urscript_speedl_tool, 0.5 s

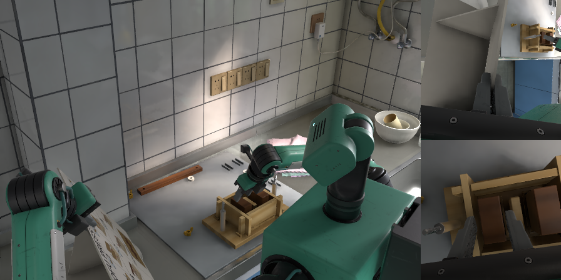R 118 914 1254, -29 90 34, 76 0 65, 40. L -245 617 743, 19 78 59, 76 -50 42, 3. Base. Camera 1048, 1 49 87, 100 -1 0

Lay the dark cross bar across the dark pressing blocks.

speedl(in_tool([0.136, -0.002, 0.059, 0.20, 0.03, -0.44]), a=5) # right
rq_move(162) # right
speedl(in_tool([0.001, 0.000, 0.000, 0.00, 0.00, 0.00]), a=5) # left
rq_move(254) # left
set_base([0.000, 0.000, 0.000])
